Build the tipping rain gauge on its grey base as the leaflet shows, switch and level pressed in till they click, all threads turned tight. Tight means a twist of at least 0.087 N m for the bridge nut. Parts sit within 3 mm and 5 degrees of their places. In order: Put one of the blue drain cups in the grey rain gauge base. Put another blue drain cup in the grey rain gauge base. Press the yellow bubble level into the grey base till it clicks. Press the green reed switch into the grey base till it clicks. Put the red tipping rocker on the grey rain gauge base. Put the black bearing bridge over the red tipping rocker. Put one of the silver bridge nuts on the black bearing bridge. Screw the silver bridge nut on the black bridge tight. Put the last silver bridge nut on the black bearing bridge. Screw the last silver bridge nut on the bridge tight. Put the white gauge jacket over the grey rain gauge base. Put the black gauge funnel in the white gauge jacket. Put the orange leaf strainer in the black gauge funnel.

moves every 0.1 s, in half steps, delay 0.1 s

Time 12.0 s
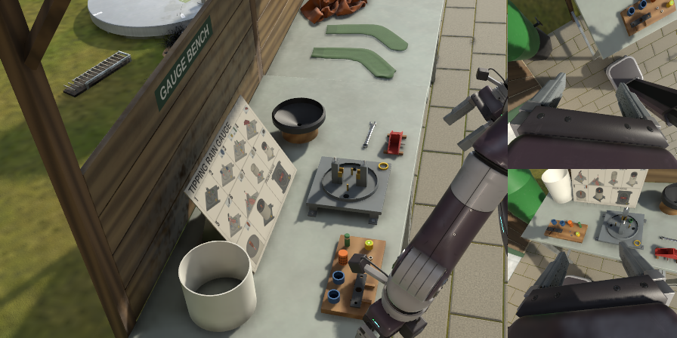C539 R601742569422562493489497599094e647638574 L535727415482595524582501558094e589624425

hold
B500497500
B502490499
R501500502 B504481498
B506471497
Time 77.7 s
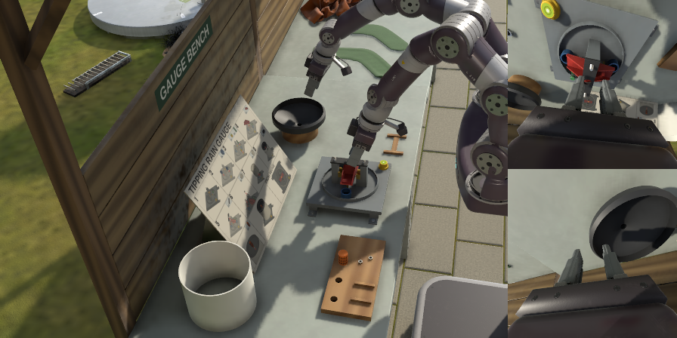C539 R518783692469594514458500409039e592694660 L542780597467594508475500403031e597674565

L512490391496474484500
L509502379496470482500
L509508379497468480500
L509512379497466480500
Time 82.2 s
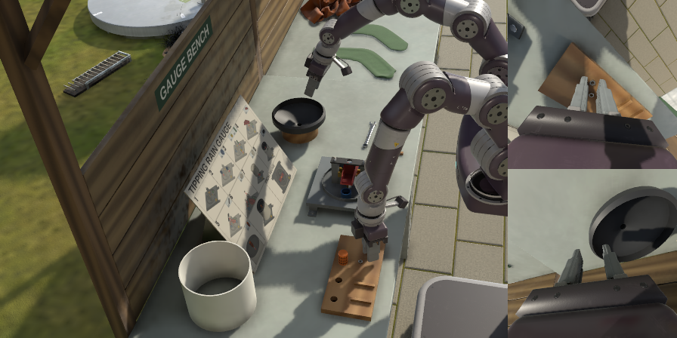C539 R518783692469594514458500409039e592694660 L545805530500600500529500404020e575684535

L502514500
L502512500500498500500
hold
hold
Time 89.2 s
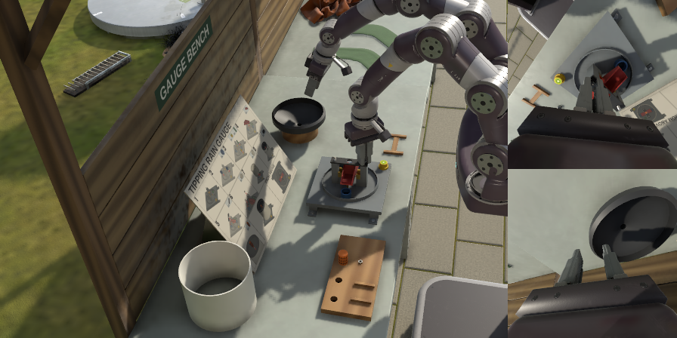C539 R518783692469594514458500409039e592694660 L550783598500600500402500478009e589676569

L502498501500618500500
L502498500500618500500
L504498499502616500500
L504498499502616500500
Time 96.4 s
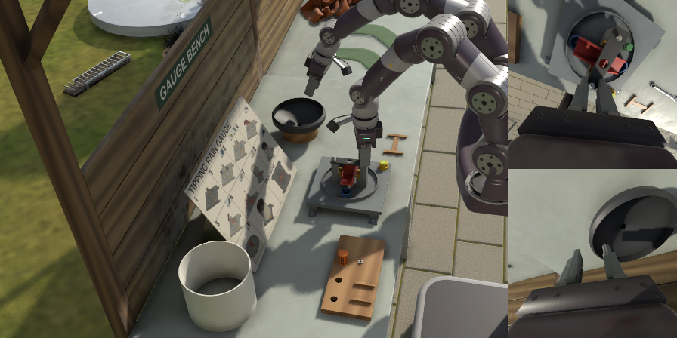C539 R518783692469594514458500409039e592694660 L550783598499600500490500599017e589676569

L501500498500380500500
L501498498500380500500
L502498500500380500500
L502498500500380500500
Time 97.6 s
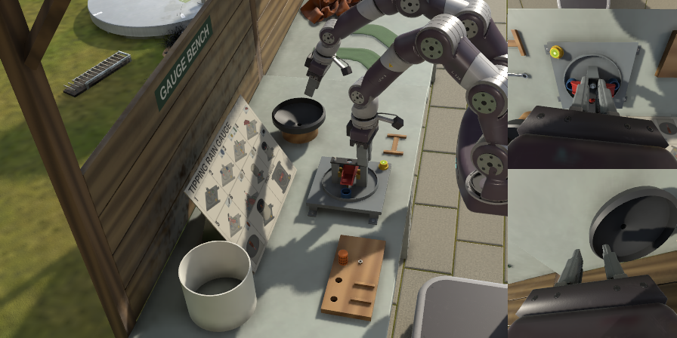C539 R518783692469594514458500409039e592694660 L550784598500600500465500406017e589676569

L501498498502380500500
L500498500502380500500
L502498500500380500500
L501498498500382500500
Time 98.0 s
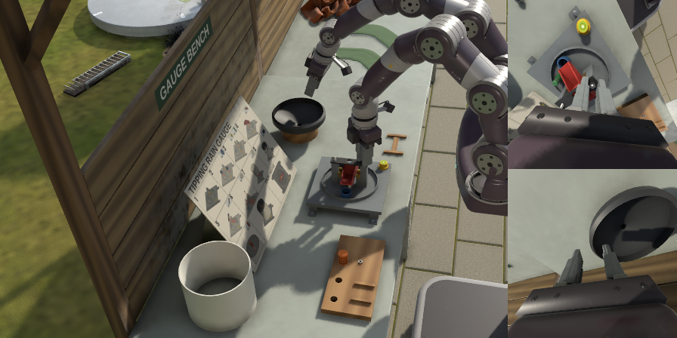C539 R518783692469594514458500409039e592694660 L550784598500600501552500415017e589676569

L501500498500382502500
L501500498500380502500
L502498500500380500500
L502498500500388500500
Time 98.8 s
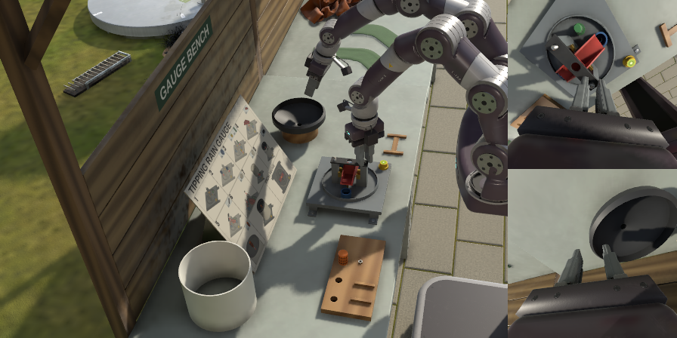C539 R518783692469594514458500409039e592694660 L550784598500600500592500539017e589676569

hold
hold
hold
L502498500500550500483
L502498500500600500500
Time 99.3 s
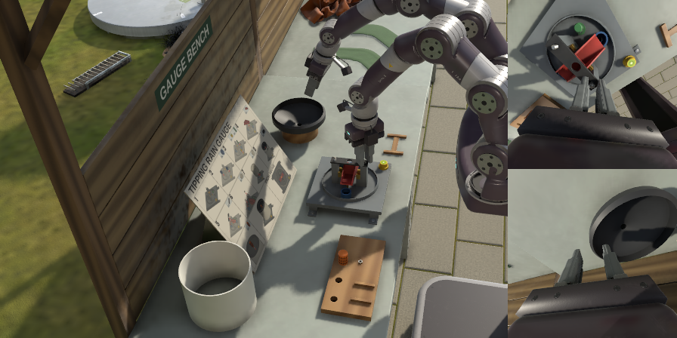C539 R518783692469594514458500409039e592694660 L550784598500600500593500536017e589676569

L502500500500618500500
L502500500500620500500
L502500500502620500500
L502500500502620500500
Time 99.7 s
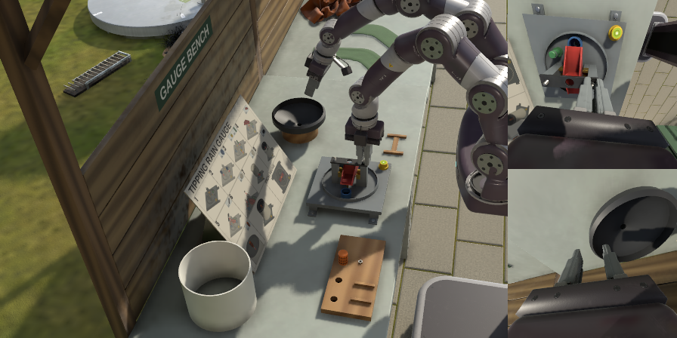C539 R519783692469594514458500409039e592694660 L550784598500600500587500451009e589676569

L502500500500620500500
L502500500500620500500
L502500500500620500500
L502500500500618500500
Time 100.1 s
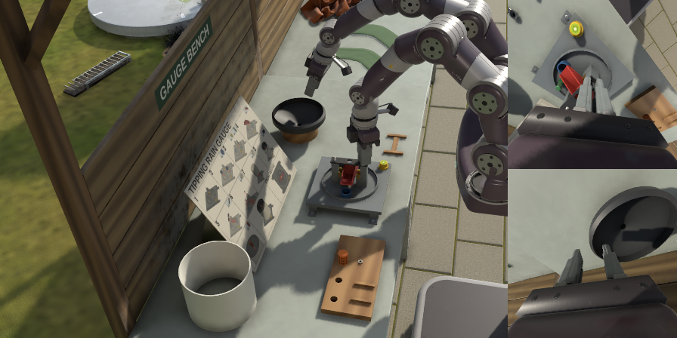C539 R518783692469594514458500409039e592694660 L550784598500600501516501401009e589676569

L502500500500618500500
L502500500500620500500
L502500500500620500500
L502500500500620500500
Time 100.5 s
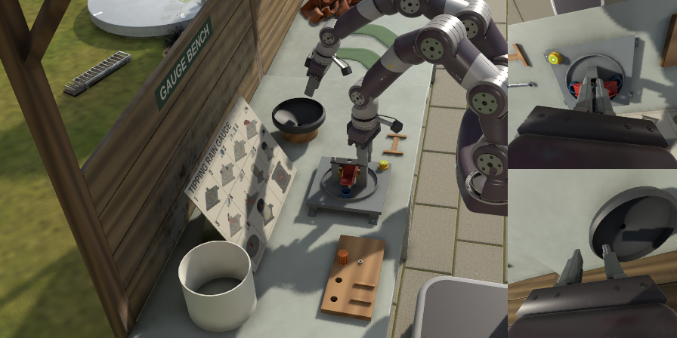C539 R518783692469594514458500409039e592694660 L550784598500600501433501426009e589676569

L502500501500620500500
L502500501500620500500
L502500501500620500500
R502498500 L502500501500620500500
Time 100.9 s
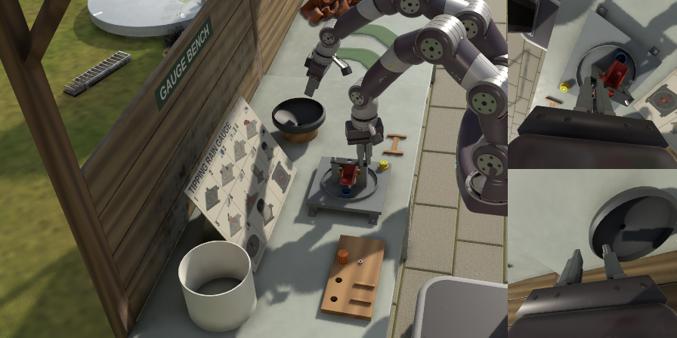C539 R518783692469594514458500409039e592694660 L550784598500600500400500506009e589676569

L502500501500618500500
L502500501500618500500
L502500501500620500500
L504500501502620500500
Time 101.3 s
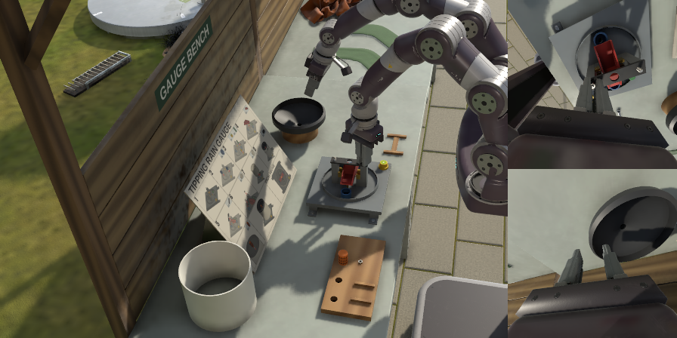C539 R518783692469594514458500409039e592694660 L550784598500600500442500582009e589677569

L504500501502620500500
L504500499500612500500
L504500499500570500500
L504500499500526500500
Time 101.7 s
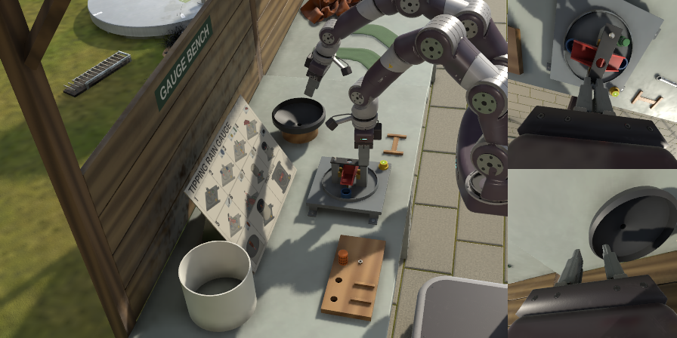C539 R518783692469594514458500409039e592694660 L550784598500600500521500598009e589676569

hold
hold
L504500499500450500510
L504500499500400500508
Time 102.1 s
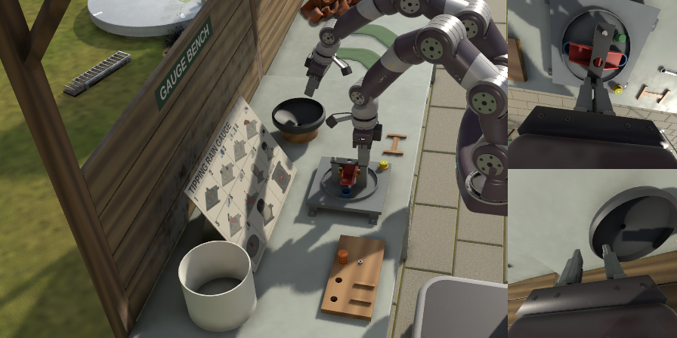C539 R518783692469594514458500409039e592694660 L550784598499600500522500598012e589676569

L502498500500380500500
L502498500502380500500
L500498498502380500500
L501498498500380500500
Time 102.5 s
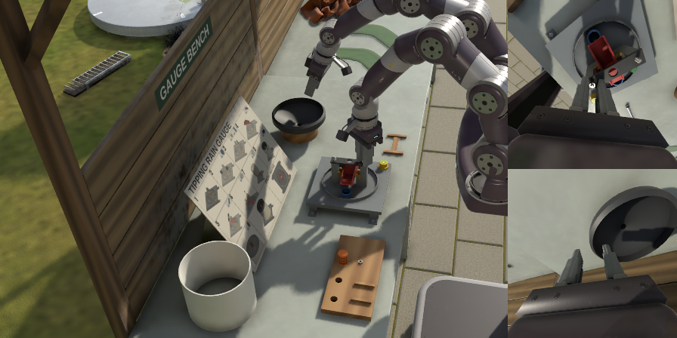C539 R518783692469594514458500409039e592694660 L550784598500600501439499579017e589676569

L502498500500380500500
L502498500500380500500
L501500498500380500500
L501500498500380500500
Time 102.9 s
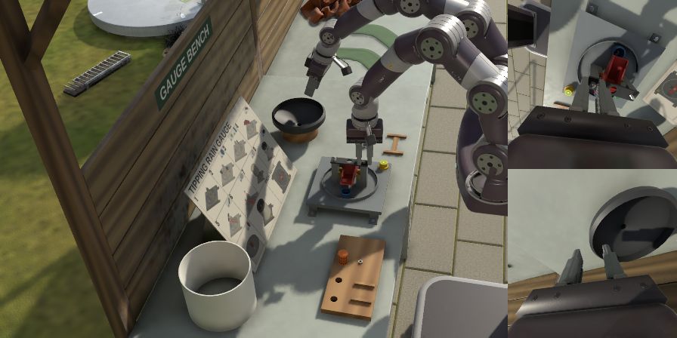C539 R518783692469594514458500409039e592694660 L550784598500600501400500501017e589676569

L501498498500380500500
L502498500500380500500
L502498500500380500500
L501498498500382500500
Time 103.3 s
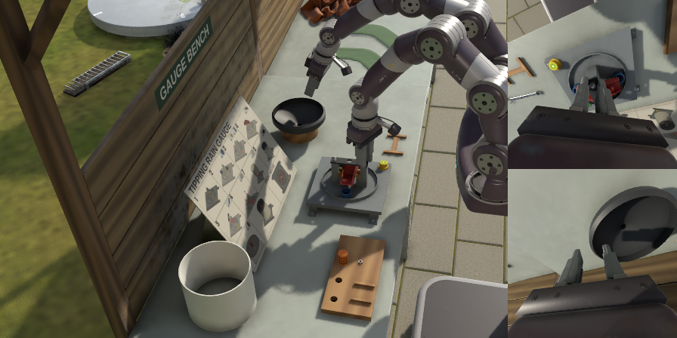C539 R518783692469594514458500409039e592694660 L550784598500600500437500423017e589677569

L501498498500382500500
L502498500500380502500
L502500500500380502500
L501500498502380500500
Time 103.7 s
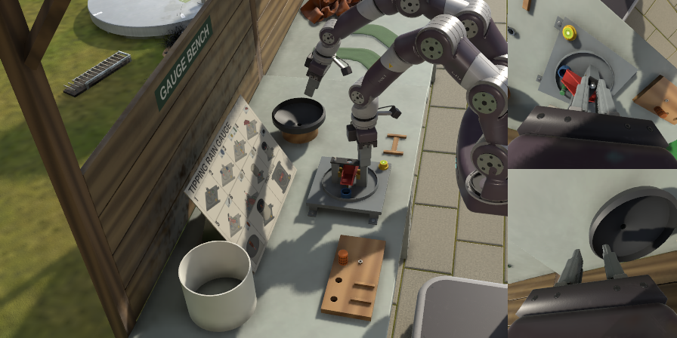C539 R518783692469594514458500409039e592694660 L550784598500600500521500402017e589677569

L501498498502380500500
L501498498500380500500
L502498500500380500500
L502498500500380502500
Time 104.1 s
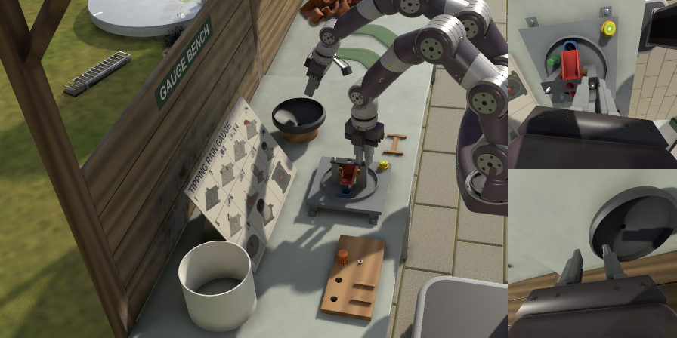C539 R518783692469594514458500409039e592694660 L550784598500600500589500455017e589677569

L502498500500382502500
L501498498500390500500
L501500498500430500500
L501500498500474500500
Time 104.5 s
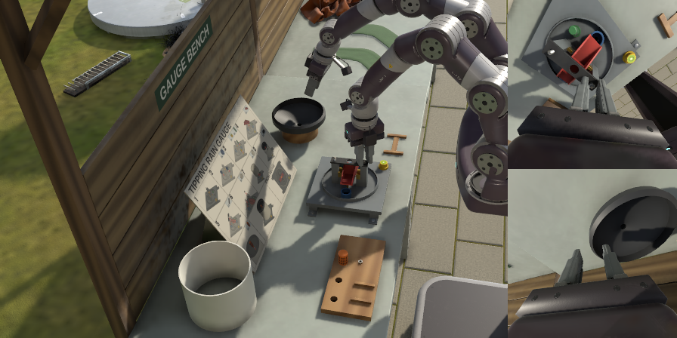C539 R518783692469594514458500409039e592694660 L550784598500600500594500535017e589677569

hold
hold
L502498500
L502498500500508500483
L502498500500550500500
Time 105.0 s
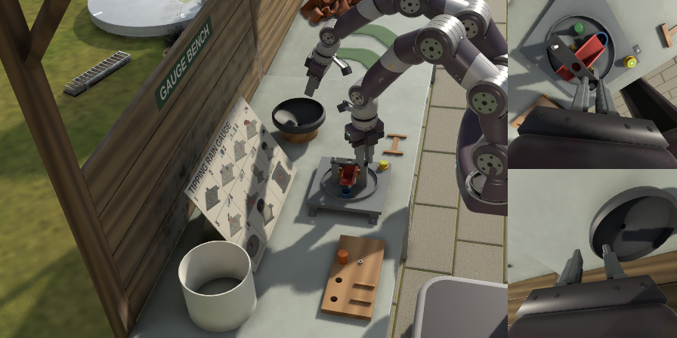C539 R518783692469594514458500409039e592694660 L550784598500600500592500540017e589677569

L502498500500594500500
L502498500500616500500
L502498500500620500500
L501498498500620500500
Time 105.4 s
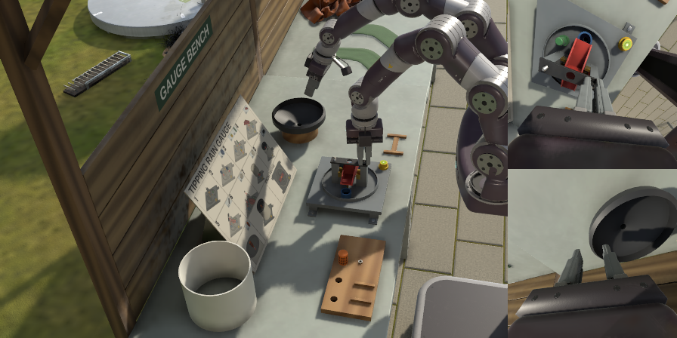C539 R518783692469594514458500409039e592694660 L550784598500600500598500482009e589677569

L501498498500620500500
L502498500500620500500
L502498500500620500500
L502498500500620498500
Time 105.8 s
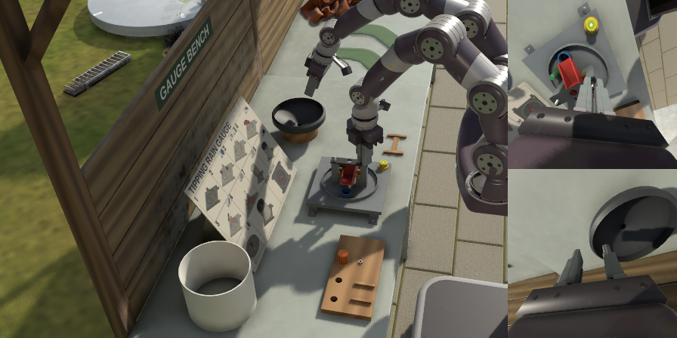C539 R518783692469594514458500409039e592694660 L550784598499600500547500412009e589677569

L502498500500618498500
L502498500500618500500
L502498500500620500500
L502500500500620500500
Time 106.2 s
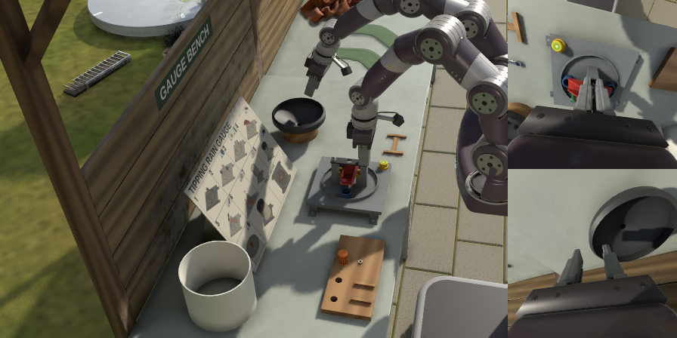C539 R518783692469594514458500409039e592694660 L550784598500600500472500404009e589677569

L502500500500620500500
L502500501500620500500
L502500501500620500500
L502500501500620500500
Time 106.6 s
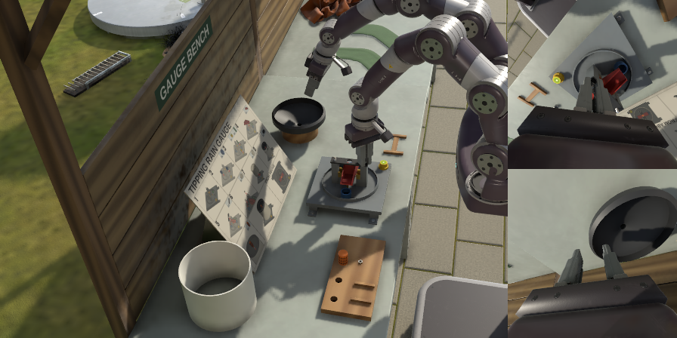C539 R518783692469594514458500409039e592694660 L550784598500600500404500473009e589677569

L502500501500620500500
L502500501500620500500
L502500501500618500500
L502500501500618500500
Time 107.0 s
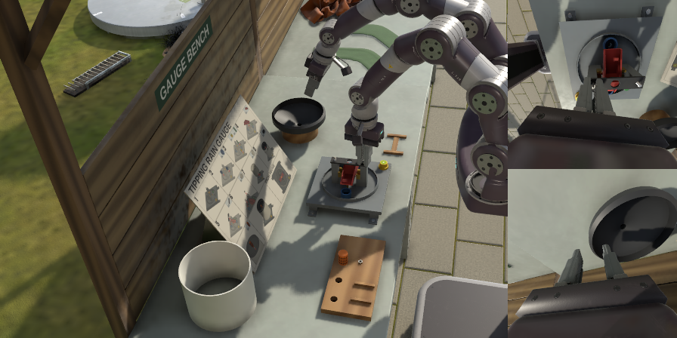C539 R518783692469594514458500409039e592694660 L550784598500600500419500558009e589677569

L504500501500620500500
L504500501502620500500
L504500501500612500500
L504500499500570500500
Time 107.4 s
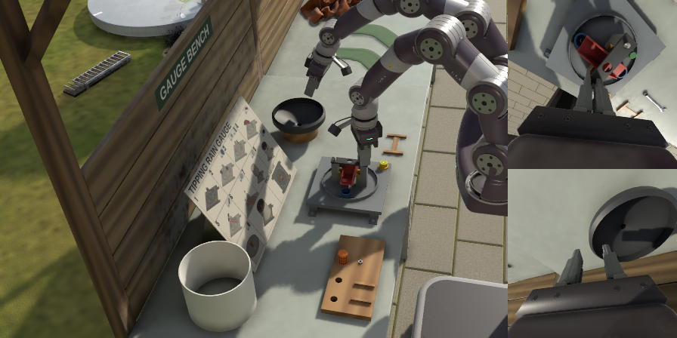C539 R518783692469594514458500409039e592694660 L550784598500600500494500600009e589677569

L504500499500526500500
hold
hold
L504500499500450500510
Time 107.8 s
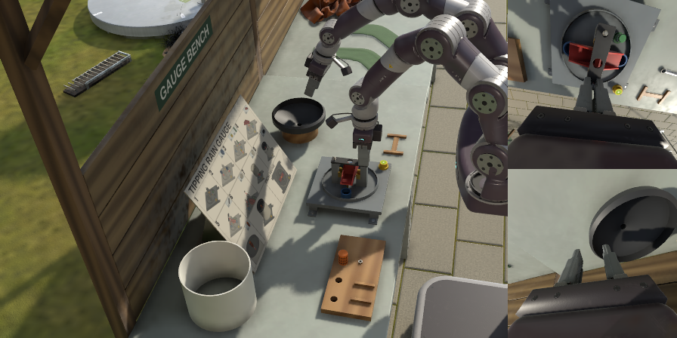C539 R518783692469594514458500409039e592694660 L550784598499600500526500597009e589677569

L504500499500400500508
L504500499502380500500
L502500500502378500500
L500500500500380500500
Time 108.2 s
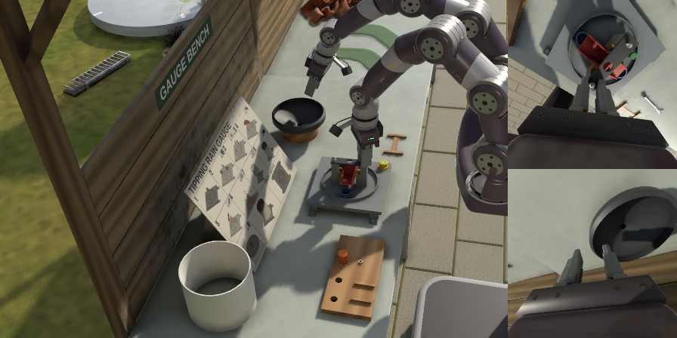C539 R519783692469594514458500409039e592694660 L550784598499600501469499595017e589677569

L501500498500380500500
L501500498500380500500
L502500500500380500500
L502500500500380500500
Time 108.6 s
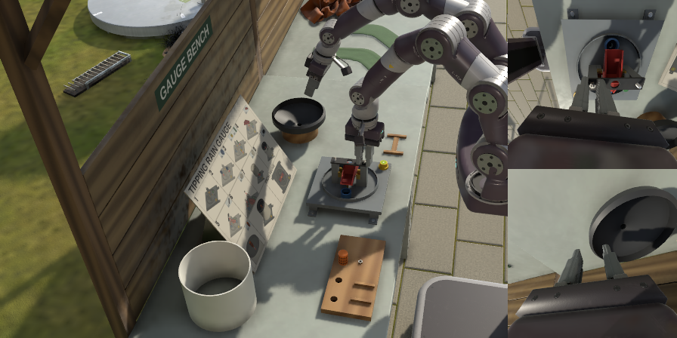C539 R518783692469594514458500409039e592694660 L550784598500600500406500534017e589677569

L502500500500380500500
L500500500500380500500
L500500500500380502500
L501500498500380502500
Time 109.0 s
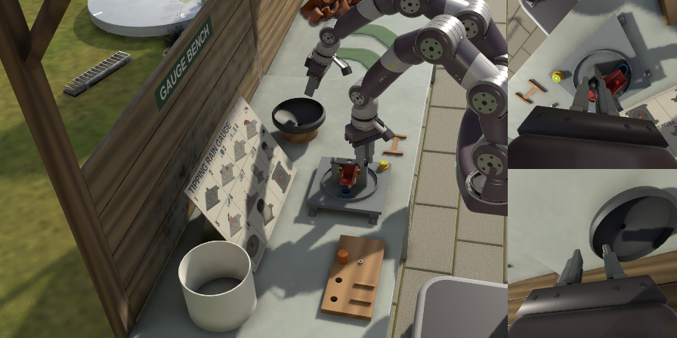C539 R518783692469594514458500409039e592694660 L550784598500600500415500448017e589677569

L501500498502382500500
L501500498502382500500
L501500498500380500500
L501500498500380500500
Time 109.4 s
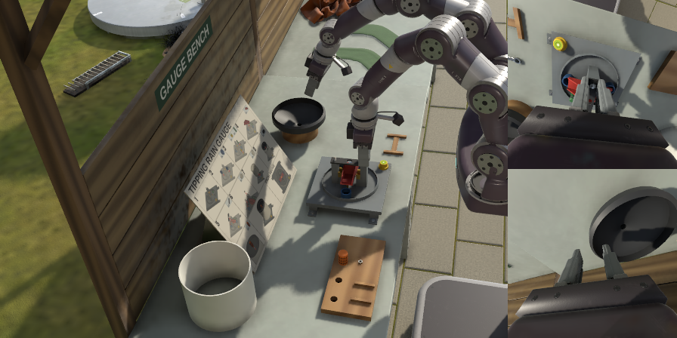C539 R518783692469594514458500409039e592694660 L550784598500600501487501401017e589677569

L502500500500380500500
L501500498500380500500
L501500498500380500500
L501500498500380502500
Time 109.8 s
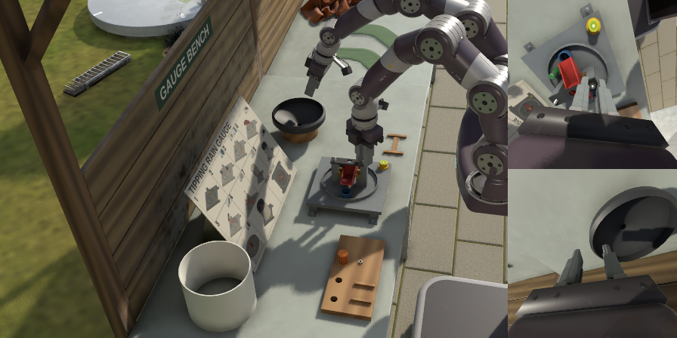C539 R519783692469594514458500409039e592694660 L550784598500600500569500428017e589677569

L501500498500380500500
L501500498500380500500
L501500498500388500500
L501500498500430500500
